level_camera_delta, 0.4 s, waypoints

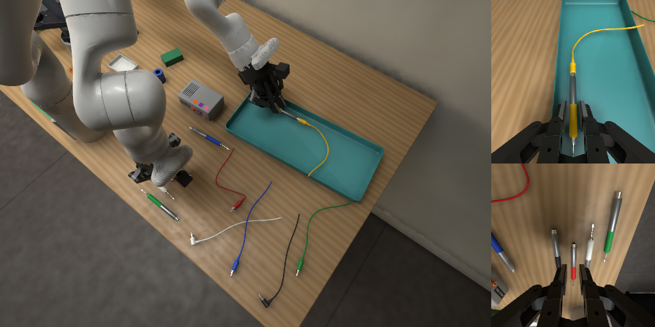R -210 580 250, -16 98 13, -63 0 -78, 19. L 73 620 452, 52 79 -33, -54 0 -84, 20. Camera 654, -2 92 40, 100 2 0

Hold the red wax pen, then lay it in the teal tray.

R500513500500500500499 L498490500500500500506
